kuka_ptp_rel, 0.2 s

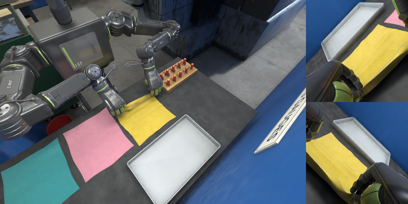R joints 97 21 -102 132 -127 87 -75, 358 -4 85, -2 1 -100, 98 17 -1, 0, tips 16 38 124, 21 51 125, 5 48 126, -12 47 122, -27 49 109. L joints 58 63 -63 140 52 -84 61, 362 188 66, -11 2 -99, -97 21 11, 0, tips 16 -43 122, 20 -57 125, 4 -54 124, -13 -52 121, -28 -54 109. Torso joints 399. Base. Camera 755 -117 705, -44 35 -83, 64 77 -1

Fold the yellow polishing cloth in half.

R: PTP_REL {A1 -1.75, A2 -1.15, A3 -1.59, A4 1.60, A5 -2.05, A6 1.22, A7 2.78}
L: PTP_REL {A1 -1.20, A2 0.15, A3 -0.84, A4 0.70, A5 -0.62, A6 0.00, A7 0.25}
